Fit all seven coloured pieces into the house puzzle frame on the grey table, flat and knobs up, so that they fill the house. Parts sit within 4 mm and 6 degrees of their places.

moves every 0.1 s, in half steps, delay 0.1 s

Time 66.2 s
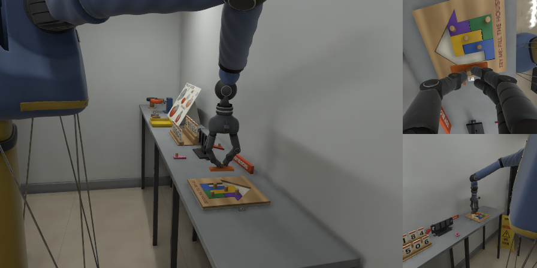C515 R528597513501600504400502494009t500484677i515511677m485520678e521463413

R499544493
R499532499
R496516501
R494504500e496522490
R497498500e496518490
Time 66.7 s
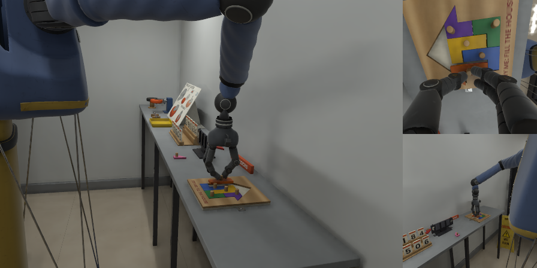C515 R528605512501600504400502491009t500484677i515511677m485520678e521469413

hold
hold
hold
hold
hold
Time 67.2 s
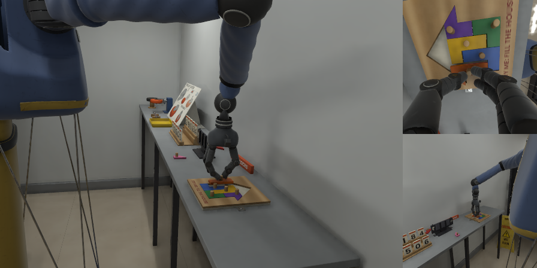C515 R528605512501600504400502491009t500484677i515511677m485520678e521470413

hold
R496500499501500499500
R494502500503500497500
R494502500
R494502500
R497506500
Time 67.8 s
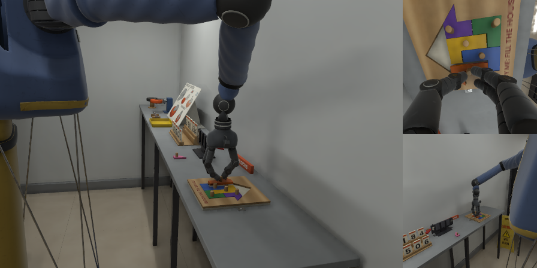C515 R527606512503600505400503491009t500484677i515511677m485520678e520471411

R497508500
R496506501
R496504501
R496504501
R496504501
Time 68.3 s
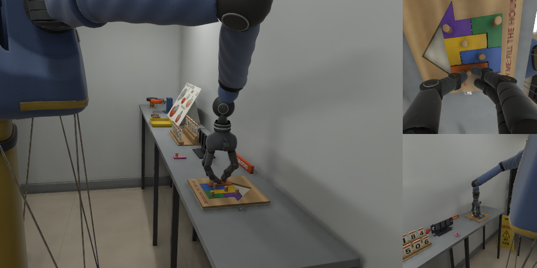C515 R527609512503600505400503491009t500484677i515511677m485520678e520472412

hold
Rt500501500i500497500
R499500501
Rt500502500
Rt500503499
Rt500504499i500495499
Rt500498499i500503500
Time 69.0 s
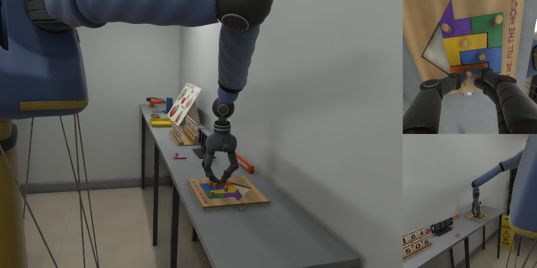C515 R527609512503600505400503491010t500483677i515511678m485520678e520472412

hold
hold
Rt500496499i500503499
Rt500497500
Rt500498501i500503500
Rt500500501i500505501
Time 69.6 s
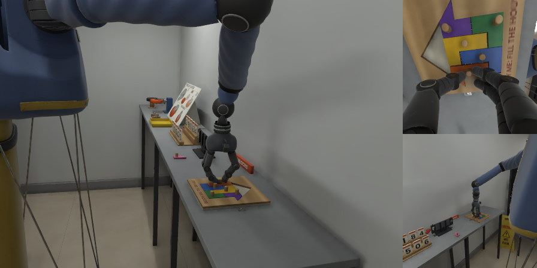C515 R527609512503600505400503491016t500479676i515515677m485520678e520472412

Rt500501500i500505501
hold
Rt500501500i500505501
Ri500506501
Ri500506502
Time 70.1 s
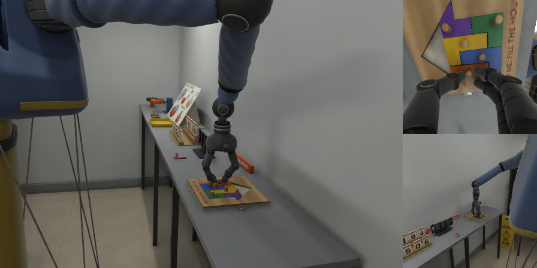C515 R527609512503600505400503491018t500480677i515520678m485520678e520472412

hold
R497492500t500497500i500501500m500501500
R497466503
R500438514500504500500
R509428547501514501500i500499500e514468528
R519432582501522501500e532466564
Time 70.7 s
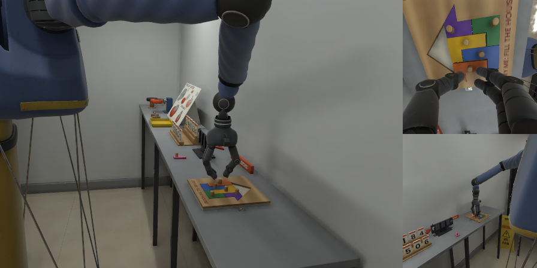C515 R528600514503600506400503494022t500477677i515522678m485521678e521467414

R527446605500526503500e541474588
R530458614500530503500
R530462616501534501500
R528462615503538500500
R527464613503540500500e527488597
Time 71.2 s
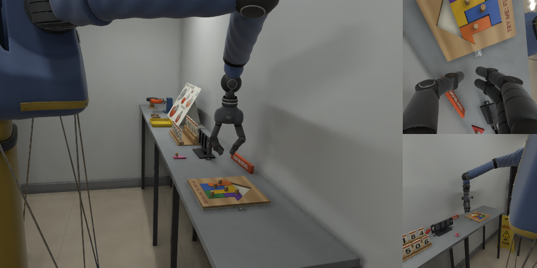C515 R536587544502600507403501523022t500477677i515522678m485521678e532462440

R525466618503540500500e524488602
R521474619503540500500e520498603
R515482622504540499500e517508601
R507496625504542499500e513518610
R498508624504540499500e508524609
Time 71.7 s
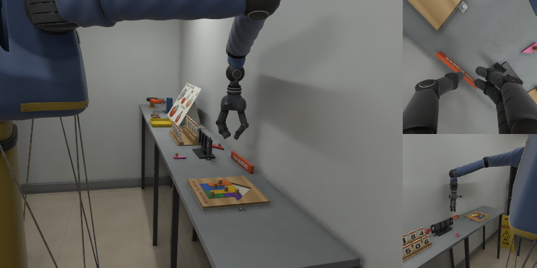C515 R542581577504600508419498559022t500477677i515522678m485521678e537461471

R490522619504540499500e503534609
R486526620506540497500e499538607
R482532619506538497500e494542609
R481532619506536497500e489540612
R482532616503532497500
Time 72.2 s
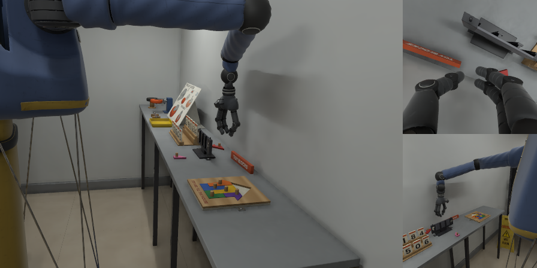C515 R540589614507599510449495586022t500477677i515522678m485521678e536470503

R483532606503528497500
R488522590504522496500
R488520573503516497500
R491512554503510497500
R492508535503506497500e488510534
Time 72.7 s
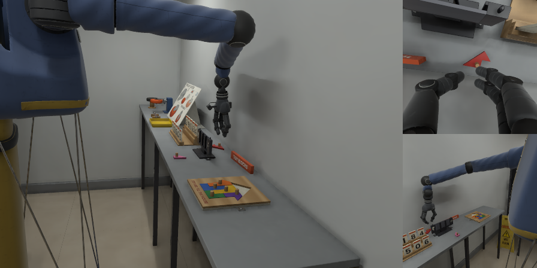C515 R537596636509599509466495594022t500477677i515522678m485521678e530478526

R496504518
R497498506
hold
R497498500500500500500
hold
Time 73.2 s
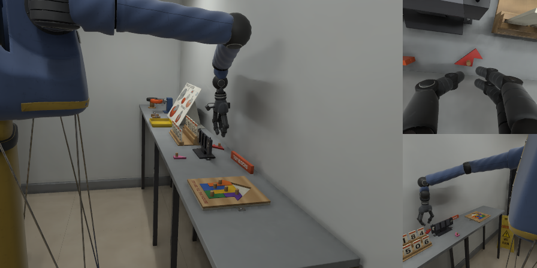C515 R536597639511599510468494595022t500477677i515522678m485521678e530478528

hold
hold
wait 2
R497498497
hold
R497498500
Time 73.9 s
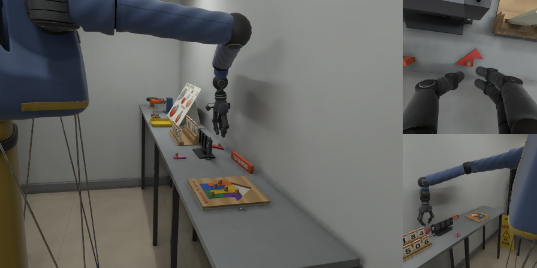C515 R536597639510599510468494595022t500477677i515522678m485521678e530478528

hold
hold
R497528503t500501500i500499500m500499500
R497558503
R496562501
R499544501
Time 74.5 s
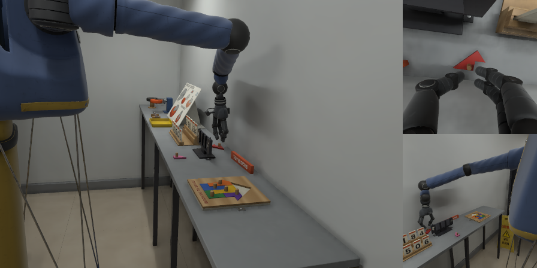C515 R537608639510599509468494595020t500478677i515521678m485521678e529485529

R497522500
hold
hold
R497498500
hold
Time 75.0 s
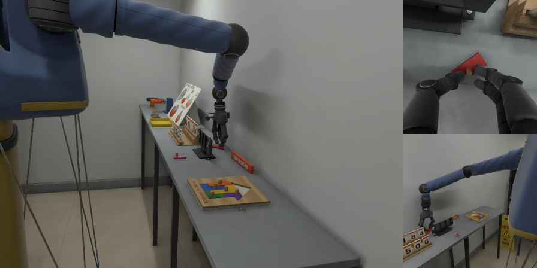C515 R536610639511599510468494595020t500478677i515521678m485520678e528487529

hold
hold
Rt500504501i500497501
Rt500504501
Rt500505500i500497500
Rt500504499i500495499
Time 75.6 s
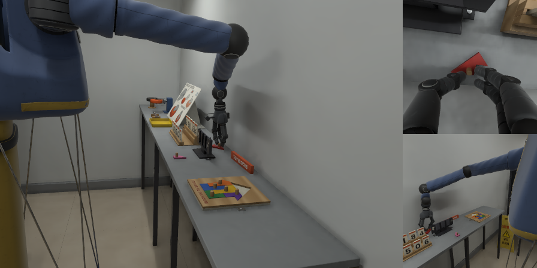C515 R536610639510599510468494595015t500482677i515518679m485520678e528487529

Ri500495499
hold
Ri500495499
Ri500495499
Ri500495499
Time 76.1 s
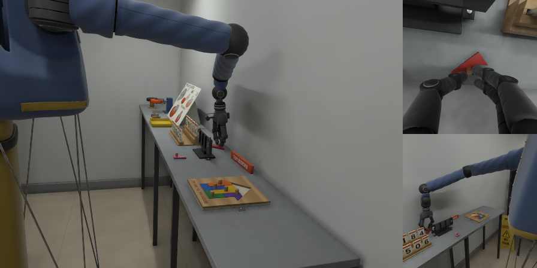C515 R537610639510599510468494595010t500483677i515512678m485520678e528487529

Ri500495499
Rt500502500i500494498
Rt500502499i500494497
R497496500t500503499i500494498
R497490500t500504498i500494497
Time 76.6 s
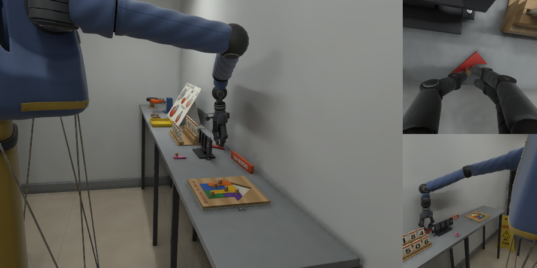C515 R536610639510599510468494595010t500483677i515511677m485520678e528487529

R497480500
R497462500e501476501
R497446500
R499438501
R496448501
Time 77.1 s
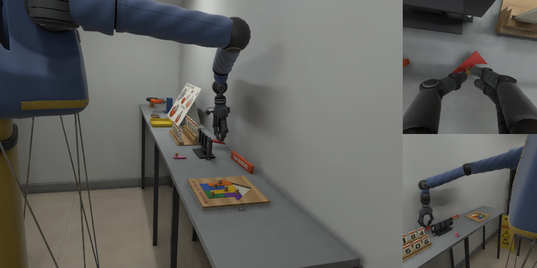C515 R536598639511599510468494595010t500483677i515511677m485520678e529480528

R497466503
hold
hold
hold
R499472465500486500500
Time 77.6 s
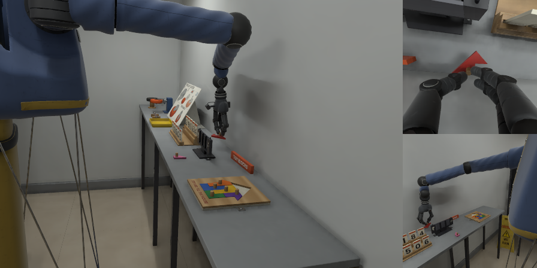C515 R536595639510599510468494595009t500483677i515511677m485520678e530478528

R500446425500470500500
R504432401500458500500e531444394
R504430393499450501500
R504432393499444501500
R504434393499440501500
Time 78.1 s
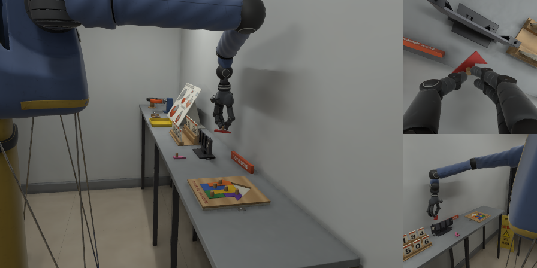C515 R538579614507599513433494574009t500483677i515511677m485520678e537464499

R506432391496436501500e506444386
R503432391496434501500e499444392
R503432391499430501500e493452390
R504434390499428501500e489456391
R504444384499426501500e483458394
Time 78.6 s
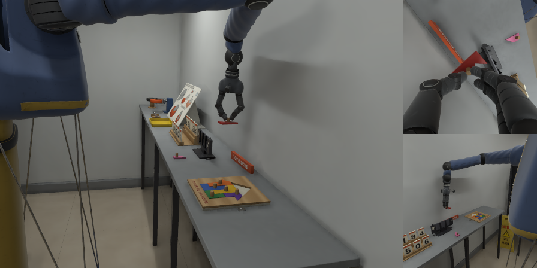C515 R539562584499599514402496520009t500483677i515511677m485520678e536450467

R504454381497426500500e480468396
R504466381497426500500e477478402
R504476378497424503500e474480405
R504486376499424501500
R504492376499426499500
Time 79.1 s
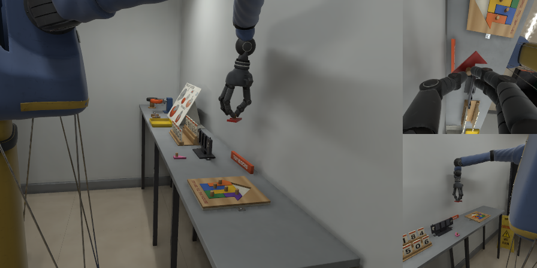C515 R541554551491599510413497452009t500483677i515511677m485520678e529443439

R503498374497426500500
R503498377499428501500e467496420
R504506376499430501500e464498420
R503518383499432499500
R501552401499434499500
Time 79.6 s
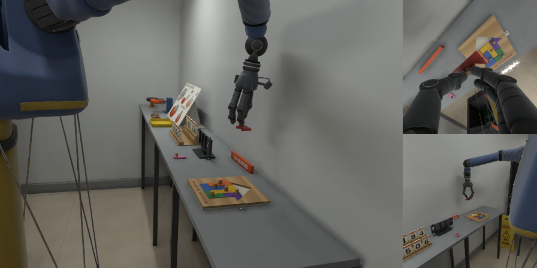C515 R543557516488599503462498407009t500483677i515511677m485520678e519443415

R501584426500438500500
R501608458497442500500e510538502
R499616484499446499500e521534524
R497614497500454497500e524538533
R496606499501464499500e521540530
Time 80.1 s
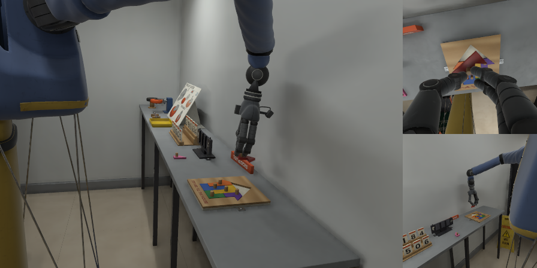C515 R544586505488599496515498401009t500483677i515510677m485520678e522453417

R494588500501478499500e515548519
R497566500500492497500e508562506
R496548499500498497500
R497530500
R497512503
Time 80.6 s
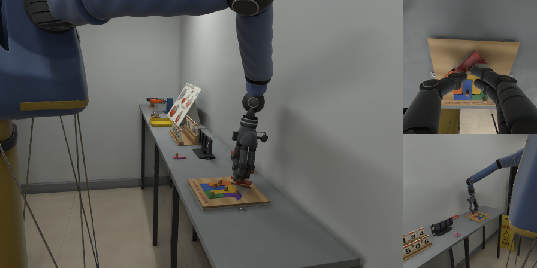C515 R543604505489599495525498403009t500483677i515510677m485520678e524464420

R496504504
hold
hold
hold
hold
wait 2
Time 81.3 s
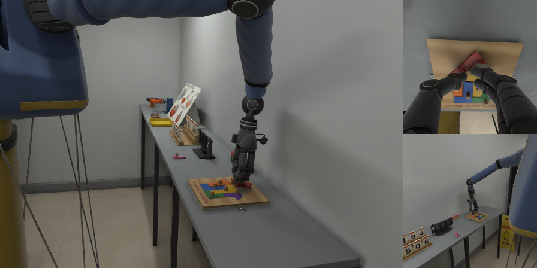C515 R543605505489599495525498403009t500483677i515510677m485520678e525464420

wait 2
R497500500503502500500
R496502499504502501500
R496502499
R497502500
R496506501
R496508501
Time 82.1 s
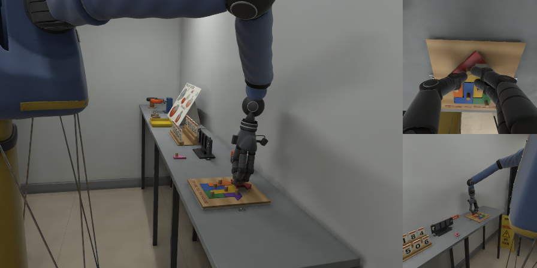C515 R543606505488599497524500403009t500483677i515510677m485520678e524466419

R497506503
R497504503
R499504501
R497504500
hold
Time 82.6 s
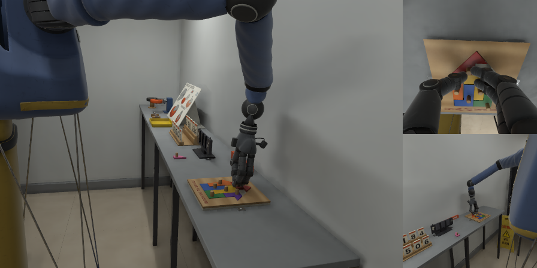C515 R543608505488599497524500403009t500483676i515510677m485520678e524467420

hold
Rt500501500i500496500
Ri500497500
Rt500502500
Rt500504500i500495499
Rt500497500i500503500
hold
Rt500498499
Rt500497499i500503500
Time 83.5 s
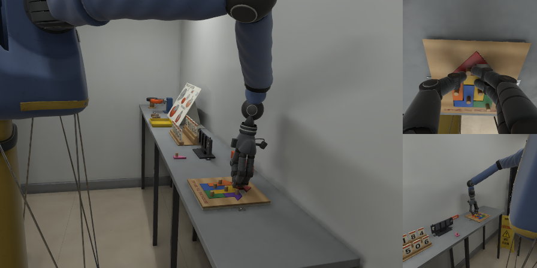C515 R543609505488599497524500403013t500480677i515513678m485520678e524467420

Ri500503500
Rt500499500
Ri500503500
Rt500501500i500504500
Rt500501500i500504500
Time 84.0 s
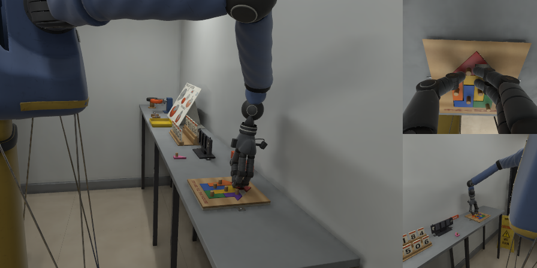C515 R543609505488599497524500403017t500479676i515517678m485520678e524467420

Ri500504500
Ri500502500
hold
hold
R496466504t500497500i500501500m500501500
R490438513
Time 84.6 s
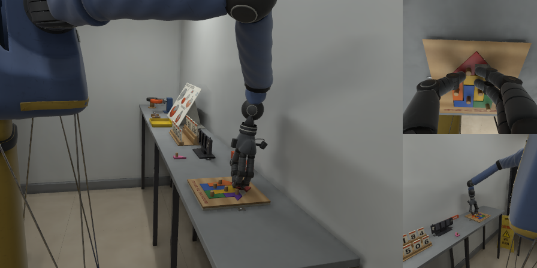C515 R543608505488599497524500403018t500480676i515520678m485520678e524466419

R467438541
R443456570499498499500i500501500e519480543
R429474588e529488570
R427490594499498499500e530500574
R424496597500496497500e530506582
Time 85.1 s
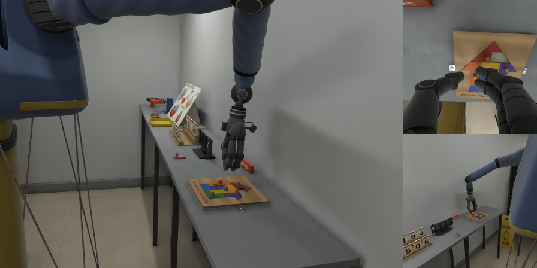C515 R529596524490599496525499403022t500477676i515522678m485521678e529461432

R422498595e529508587
R424498594501498499500e526506589
R425498592501496499500
R424496597501496499500
R422498598500498497500
